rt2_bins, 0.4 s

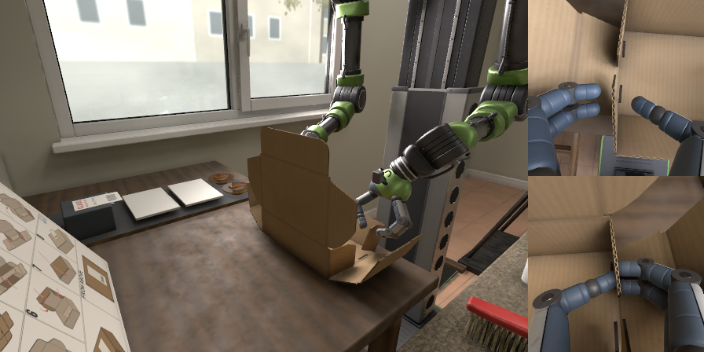R 490 -84 41, 71 -5 -70, 0 -100 6, 0, tips 0 -6 128, 12 8 130, -12 8 129. L 409 161 69, 53 4 -85, 1 -100 -5, 33, tips 0 25 129, 12 -24 130, -12 -25 130. Base. Camera 926 486 410, -54 -77 -34, -82 58 -2

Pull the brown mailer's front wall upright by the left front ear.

0 128 128 128 128 128 128 255 128 128 128 128 128 128 128 128 128 128 128 128 128 128 128 209 128 124 129 128 132 128 128 132 128 128 128 128
